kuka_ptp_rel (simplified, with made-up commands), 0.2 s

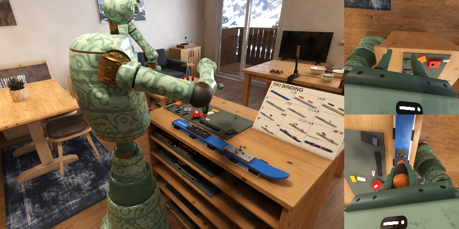R joints 73 16 -77 93 112 -121 -23, 438 -34 202, 1 0 -100, -67 -74 0, 29. L joints 11 122 -57 123 111 -41 -51, 209 522 184, 0 0 -100, 94 34 0, 50. Torso joints 439. Base. Camera 141 -987 653, 11 89 -44, 99 -15 -4

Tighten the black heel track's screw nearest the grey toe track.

R: PTP_REL {A1 2.97, A2 0.50, A3 -3.93, A4 0.34, A5 0.13, A6 4.45, A7 24.53}
R: GRIP(20.8)
L: PTP_REL {A1 -0.01, A2 -0.05, A3 0.03, A4 -0.08, A5 0.06, A6 -0.05, A7 -0.05}
